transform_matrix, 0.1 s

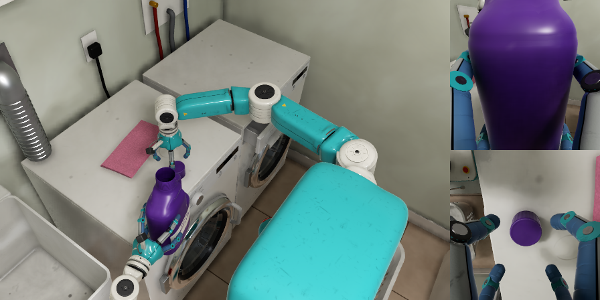R 580 -162 963, -2 0 -100, 68 -73 -1, 76, tips 0 -44 123, 45 0 123, 0 45 123, -44 0 123. L 416 68 1018, 26 -96 -3, -69 -21 70, 112, tips 0 61 125, 66 0 125, 0 -65 124, -66 0 124. Camera -22 452 1983, 35 -55 -76, -82 -57 4
right matrix: 0.728 0.685 -0.017 0.580 0.685 -0.728 0.000 -0.162 -0.012 -0.012 -1.000 0.963; gripper: 0.076; thumb: 0.000 -0.044 0.123; index: 0.045 0.000 0.123; middle: 0.000 0.045 0.123; ring: -0.044 0.000 0.123
left matrix: 0.677 -0.688 0.262 0.416 0.164 -0.206 -0.965 0.068 0.717 0.696 -0.027 1.018; gripper: 0.112; thumb: 0.000 0.061 0.125; index: 0.066 0.000 0.125; middle: 0.000 -0.065 0.124; ring: -0.066 0.000 0.124

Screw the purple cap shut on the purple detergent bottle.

right matrix: 0.730 0.683 -0.016 0.579 0.683 -0.730 0.000 -0.162 -0.011 -0.011 -1.000 0.963; gripper: 0.077
left matrix: 0.671 -0.693 0.262 0.415 0.179 -0.191 -0.965 0.068 0.719 0.695 -0.004 1.022; gripper: 0.097; thumb: -0.001 0.032 0.124; index: 0.025 0.004 0.126; middle: -0.005 -0.020 0.123; ring: -0.015 0.005 0.122
